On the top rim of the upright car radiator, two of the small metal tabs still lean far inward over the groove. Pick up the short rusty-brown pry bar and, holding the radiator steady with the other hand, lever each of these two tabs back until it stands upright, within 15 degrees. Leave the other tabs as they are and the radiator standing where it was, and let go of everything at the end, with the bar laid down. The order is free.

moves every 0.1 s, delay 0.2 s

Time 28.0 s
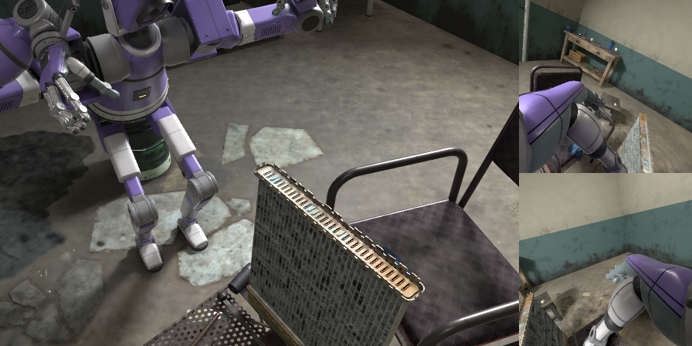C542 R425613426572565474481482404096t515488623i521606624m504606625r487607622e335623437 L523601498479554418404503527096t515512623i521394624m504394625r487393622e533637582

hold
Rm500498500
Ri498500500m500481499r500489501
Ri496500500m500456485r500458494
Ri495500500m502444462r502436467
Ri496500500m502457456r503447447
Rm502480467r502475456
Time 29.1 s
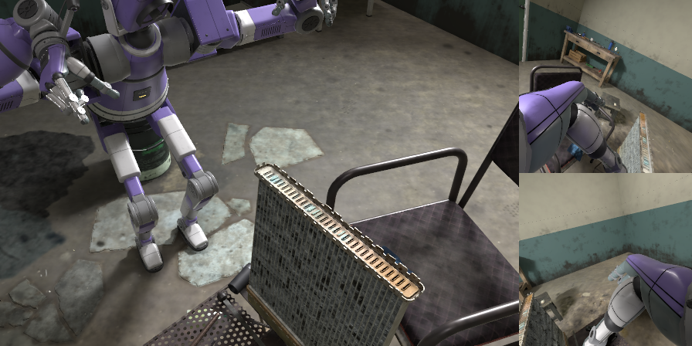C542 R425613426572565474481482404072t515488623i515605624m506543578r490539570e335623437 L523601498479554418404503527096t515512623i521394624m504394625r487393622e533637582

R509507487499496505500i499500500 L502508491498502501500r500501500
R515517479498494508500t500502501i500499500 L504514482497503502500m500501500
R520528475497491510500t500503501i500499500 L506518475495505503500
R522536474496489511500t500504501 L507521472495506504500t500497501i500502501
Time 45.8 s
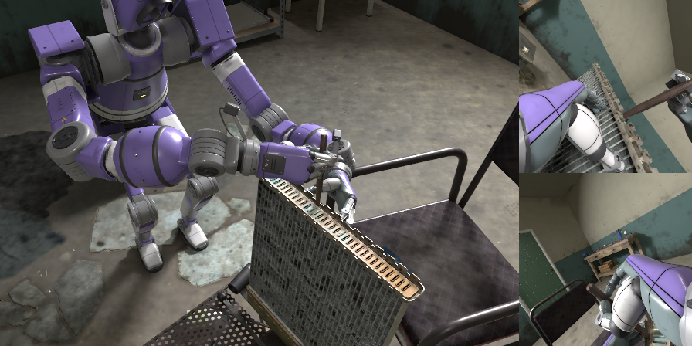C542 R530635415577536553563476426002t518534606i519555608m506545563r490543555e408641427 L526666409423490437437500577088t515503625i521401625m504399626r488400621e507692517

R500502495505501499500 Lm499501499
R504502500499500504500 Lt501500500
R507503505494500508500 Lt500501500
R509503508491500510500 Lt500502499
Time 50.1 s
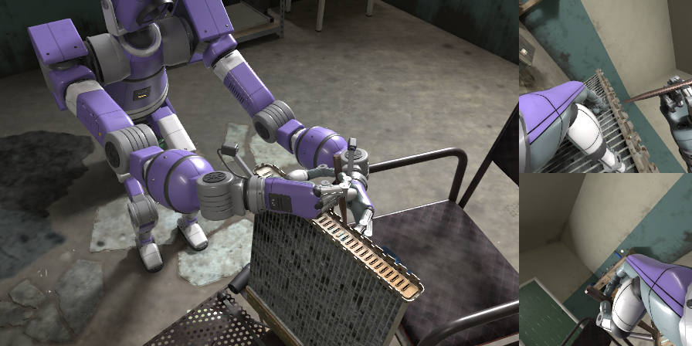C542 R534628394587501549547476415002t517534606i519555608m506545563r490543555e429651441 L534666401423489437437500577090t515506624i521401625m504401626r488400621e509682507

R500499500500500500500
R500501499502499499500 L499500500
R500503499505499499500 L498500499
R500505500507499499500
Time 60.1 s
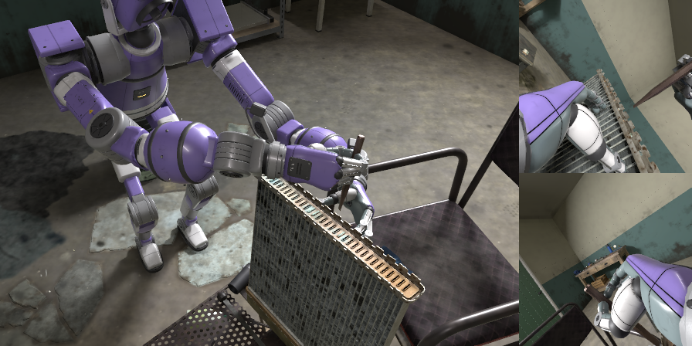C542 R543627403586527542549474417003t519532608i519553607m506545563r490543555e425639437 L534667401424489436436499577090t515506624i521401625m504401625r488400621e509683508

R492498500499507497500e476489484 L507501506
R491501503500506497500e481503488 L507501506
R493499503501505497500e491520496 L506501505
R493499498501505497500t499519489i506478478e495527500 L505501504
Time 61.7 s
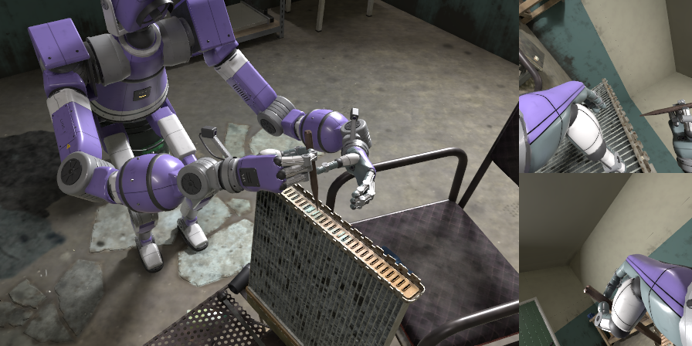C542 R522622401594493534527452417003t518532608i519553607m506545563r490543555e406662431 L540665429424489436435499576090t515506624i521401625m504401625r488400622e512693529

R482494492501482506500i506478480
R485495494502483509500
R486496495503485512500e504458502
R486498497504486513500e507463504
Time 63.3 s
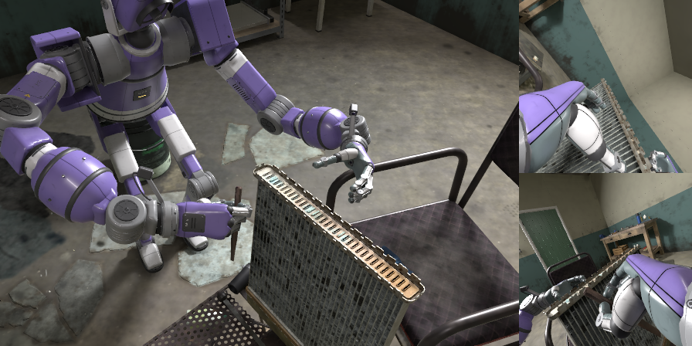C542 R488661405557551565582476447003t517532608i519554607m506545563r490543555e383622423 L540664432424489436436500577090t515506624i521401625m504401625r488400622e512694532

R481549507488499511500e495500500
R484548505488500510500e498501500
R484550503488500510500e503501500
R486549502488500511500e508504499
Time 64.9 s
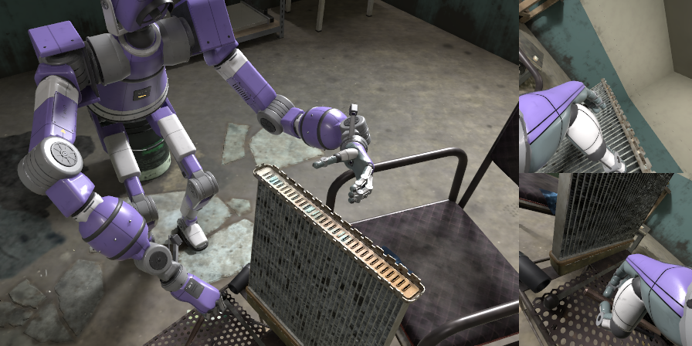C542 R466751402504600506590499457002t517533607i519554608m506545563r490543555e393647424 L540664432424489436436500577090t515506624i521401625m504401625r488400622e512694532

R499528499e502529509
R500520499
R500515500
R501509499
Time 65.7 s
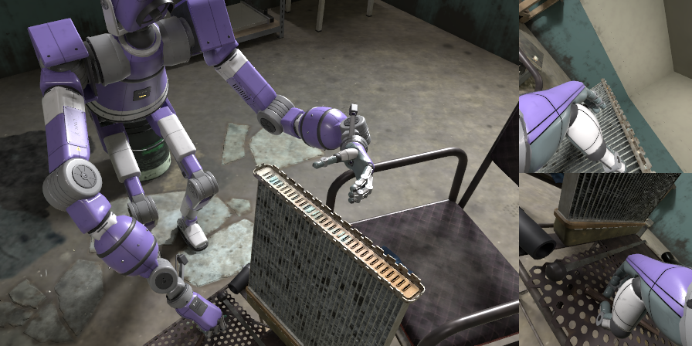C542 R465769400500600500590500457002t517533607i519554608m506545563r490543555e397666430 L540664432424489436436500577090t515506624i521401625m504401625r488400622e512694532

R500500500
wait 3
Rt501518489i505478481
Rt500509496i503488492
Rt500499500i500499500
Ri500501500
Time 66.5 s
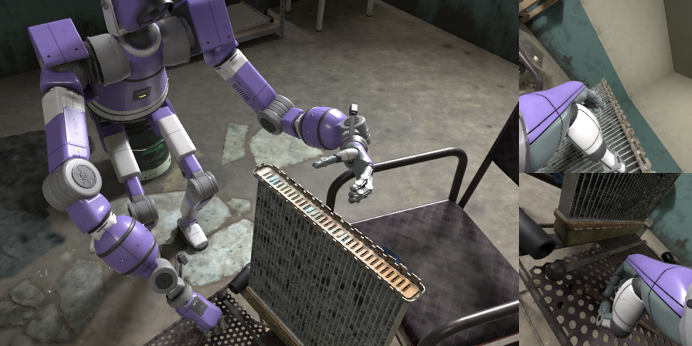C542 R465769400500600500590500457002t517533607i519554608m506545563r490543555e397666430 L540664431424489436436500577090t515506624i521401625m504401625r488400622e512694532

Rt500498500i500502500
Rt500498499i500502499
Rt500496500i499503500
Rt500491501i498513499m500499504r500498504
Rt499488501i498514500m500498507r500499505
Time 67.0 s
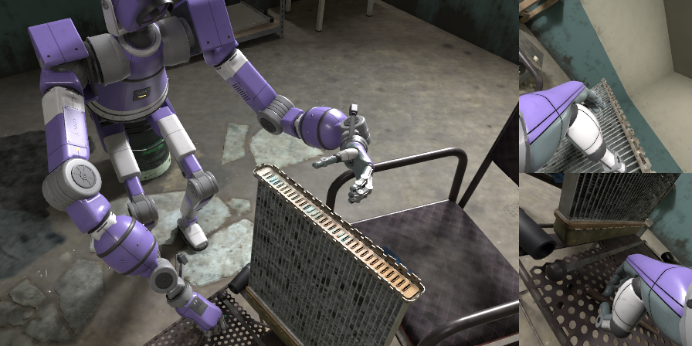C542 R465769400500600500590500457005t517531607i519556608m506545563r490543555e397666430 L540664432424489436436500577090t515506624i521401625m504401625r488400622e512694532

Rt500494500m500498508r500499505
Rt500500499m500500506r500499506
Rm500500504r500499505
Rm500500503r500499505
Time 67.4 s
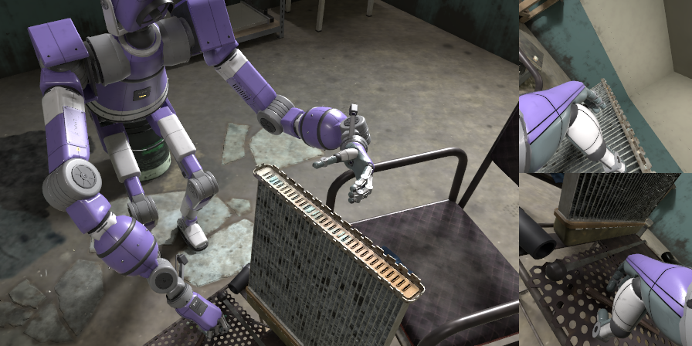C542 R465769400500600500590500457022t516520608i517570608m506543570r490541560e397666430 L540664431424489436436500577090t515506624i521401625m504401625r488400622e512694532

R500497500m500500502
R500492500
R500484500
R499477502
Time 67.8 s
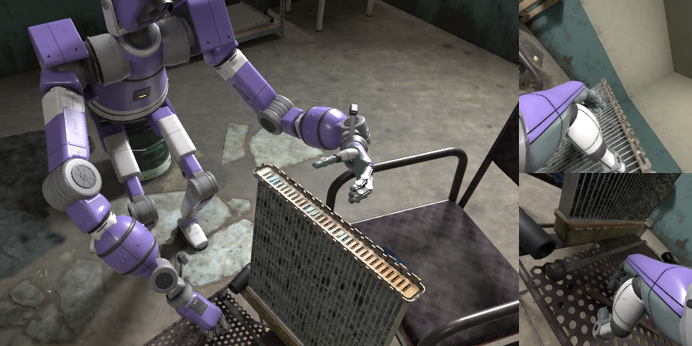C542 R465768401500600500590500457019t516523607i517571608m506543574r490540566e396665429 L540664431424489436436500577090t515506624i521401625m504401625r488400622e512694532

R495470507e476482490
R489464513e465481490
R484462518
R483462521
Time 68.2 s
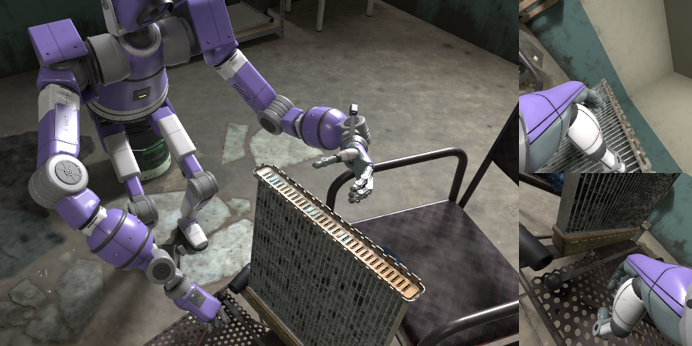C542 R464757402500600500590500457019t516523607i517571608m506543574r490540566e386658425 L540664431424489436436500577090t515506624i521401625m504401625r488400622e512694532

R485468520
R488475515
R493485510
R497495504
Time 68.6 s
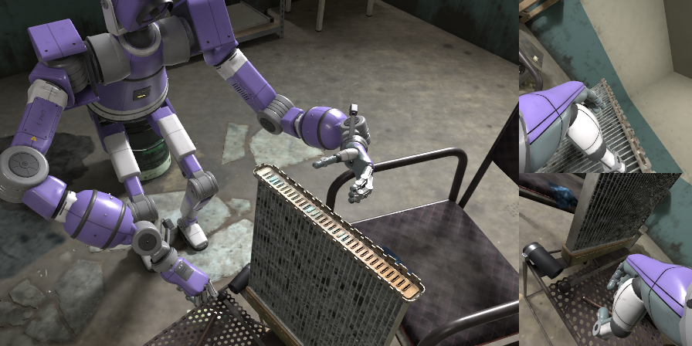C542 R457742411501600499590499457019t516523607i517571608m506543574r490540566e372650423 L540664432424489436436500577090t515506624i521401625m504401625r488400622e512694532

hold
hold
hold
hold
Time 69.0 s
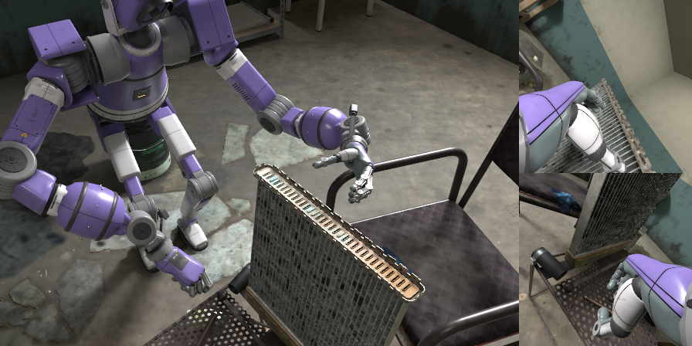C542 R456739412500600500590500457019t516523607i517571608m506543574r490540566e371649423 L540664431424489436436500577090t515506624i521401625m504401625r488400622e512694532

hold
hold
hold
hold
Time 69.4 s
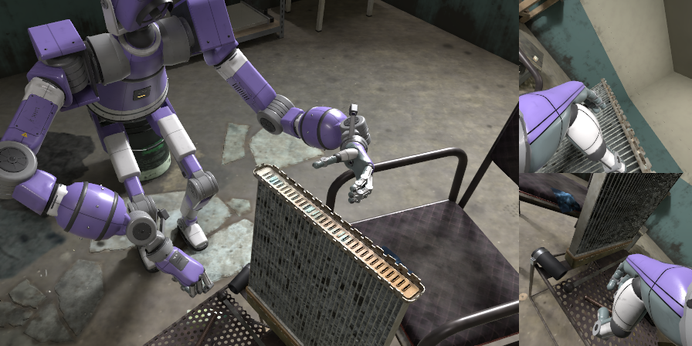C542 R456740412500600500590500457019t516523607i517571608m506543574r490540566e371649423 L540664431424489436436500577090t515506624i521401625m504401625r488400622e512694532

hold
hold
hold
hold
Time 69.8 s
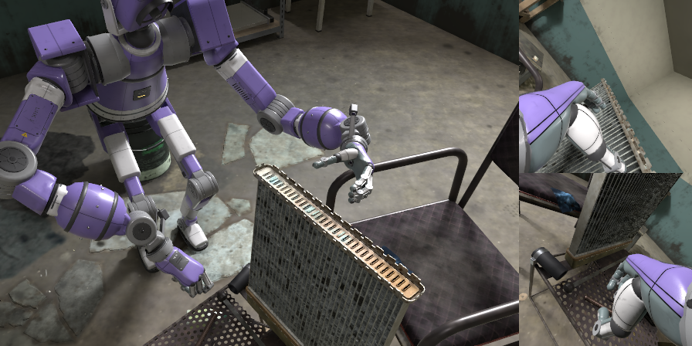C542 R456740412500600500590500457019t516523607i517571608m506543574r490540566e371649423 L540664431424489436436500577090t515506624i521401625m504401625r488400622e512694532

done
